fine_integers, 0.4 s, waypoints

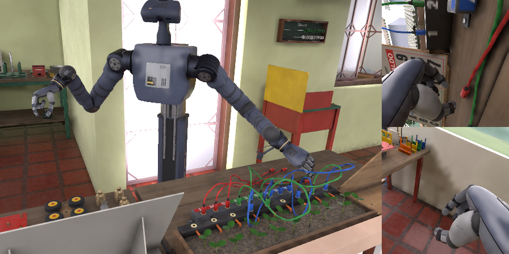R 419 -413 214, 36 16 -92, 74 -65 17, 15, tips 15 25 124, 15 68 126, 6 43 74, -10 40 66, -21 39 59. L 222 718 46, -29 67 -68, -89 -46 -7, 15, tips 15 -26 124, 16 -69 126, 6 -43 74, -10 -40 66, -22 -39 60. Base. Camera 1451 557 611, -91 -26 -32, -29 96 4
41932,-41305,21427,27768,13124,6290,1535,1527,2545,12430,1536,6834,12566,642,4326,7398,-1009,4047,6570,-2106,3942,5912,22204,71850,4585,-21681,12722,8863,1531,1465,-2575,12424,1557,-6873,12592,606,-4340,7408,-973,-4007,6567,-2157,-3939,5964,0,0,0

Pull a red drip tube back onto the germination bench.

41931,-41303,21417,27769,13124,6290,1493,1488,2537,12404,1529,6801,12564,638,4341,7412,-977,4077,6503,-2075,3946,5924,22125,71750,1937,-21712,12718,8824,1512,1482,-2509,12427,1555,-6905,12595,572,-4356,7365,-982,-4069,6524,-2141,-3941,5971,0,6,0
